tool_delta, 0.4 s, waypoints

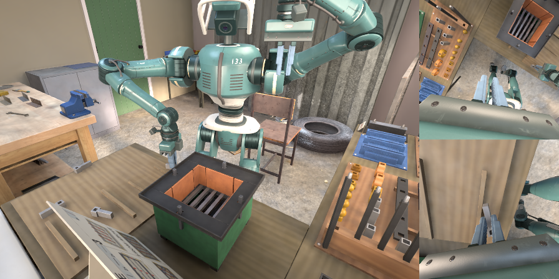R -159 521 758, 0 100 0, 26 0 96, 11. L 197 124 615, 1 100 0, -94 1 34, 13. Base. Camera 574, -1 48 88, 100 2 0

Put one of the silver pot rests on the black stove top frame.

R501499333500500500489 L500500500 B500500500
